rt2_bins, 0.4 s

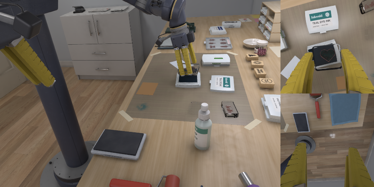R 652 -405 264, 0 0 -100, 19 -98 0, 110. L 684 228 65, 24 6 -97, 25 -97 0, 80. Camera 1021 -518 447, -54 67 -51, 81 58 -10

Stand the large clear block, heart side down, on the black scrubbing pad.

0 128 128 128 128 128 128 0 125 62 136 128 129 88 91
